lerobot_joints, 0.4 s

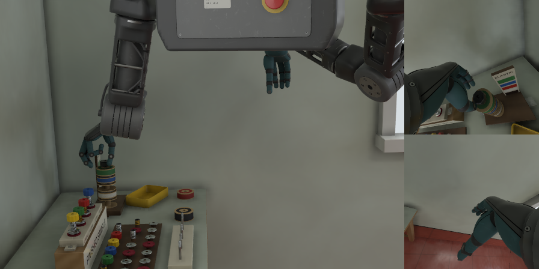R joints 42 2 -56 96 5 -96 56, 524 73 367, 0 0 -100, 100 0 0, 96, tips 15 -12 123, 21 106 124, 4 106 125, -13 107 122. L joints 1 13 22 88 -25 -101 96, 352 563 158, -1 -1 -100, 56 -83 0, 39, tips 7 -20 124, 24 -73 125, 6 -74 125, -10 -40 66. Torso joints 595. Base. Camera -1081 -275 591, 92 33 -21, 33 -94 -3
{"right_j1.pos": 41.5, "right_j2.pos": 1.9, "right_j3.pos": -56.1, "right_j4.pos": 95.5, "right_j5.pos": 4.8, "right_j6.pos": -96.4, "right_j7.pos": 56.5, "right_grip.pos": 100, "right_thumb_x.pos": 15.0, "right_thumb_y.pos": -12.0, "right_thumb_z.pos": 123.1, "right_index_x.pos": 21.1, "right_index_y.pos": 105.6, "right_index_z.pos": 124.2, "right_middle_x.pos": 4.0, "right_middle_y.pos": 106.3, "right_middle_z.pos": 125.3, "right_ring_x.pos": -12.5, "right_ring_y.pos": 106.7, "right_ring_z.pos": 121.6, "left_j1.pos": 1.4, "left_j2.pos": 12.7, "left_j3.pos": 22.4, "left_j4.pos": 88.4, "left_j5.pos": -25.4, "left_j6.pos": -101.3, "left_j7.pos": 96.3, "left_grip.pos": 40, "left_thumb_x.pos": 7.2, "left_thumb_y.pos": -19.7, "left_thumb_z.pos": 124.0, "left_index_x.pos": 23.6, "left_index_y.pos": -73.4, "left_index_z.pos": 125.4, "left_middle_x.pos": 6.0, "left_middle_y.pos": -73.6, "left_middle_z.pos": 125.1, "left_ring_x.pos": -10.1, "left_ring_y.pos": -40.3, "left_ring_z.pos": 65.7, "t1.pos": 595.3, "forward.pos": 0.0, "left.pos": 0.0, "turn_left.pos": 0.0}

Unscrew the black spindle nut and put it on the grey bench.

{"right_j1.pos": 41.6, "right_j2.pos": 1.9, "right_j3.pos": -56.1, "right_j4.pos": 95.5, "right_j5.pos": 4.8, "right_j6.pos": -96.4, "right_j7.pos": 56.5, "right_grip.pos": 100, "right_thumb_x.pos": 14.9, "right_thumb_y.pos": -12.0, "right_thumb_z.pos": 123.1, "right_index_x.pos": 21.1, "right_index_y.pos": 105.6, "right_index_z.pos": 124.2, "right_middle_x.pos": 3.9, "right_middle_y.pos": 106.3, "right_middle_z.pos": 125.3, "right_ring_x.pos": -12.6, "right_ring_y.pos": 106.7, "right_ring_z.pos": 121.6, "left_j1.pos": 3.5, "left_j2.pos": 13.1, "left_j3.pos": 21.8, "left_j4.pos": 86.1, "left_j5.pos": -25.9, "left_j6.pos": -101.0, "left_j7.pos": 96.6, "left_grip.pos": 44, "left_thumb_x.pos": 16.4, "left_thumb_y.pos": -17.1, "left_thumb_z.pos": 124.5, "left_index_x.pos": 23.6, "left_index_y.pos": -73.3, "left_index_z.pos": 125.4, "left_middle_x.pos": 6.1, "left_middle_y.pos": -73.5, "left_middle_z.pos": 125.2, "left_ring_x.pos": -10.1, "left_ring_y.pos": -40.3, "left_ring_z.pos": 65.8, "t1.pos": 595.3, "forward.pos": 0.0, "left.pos": 0.0, "turn_left.pos": 0.0}
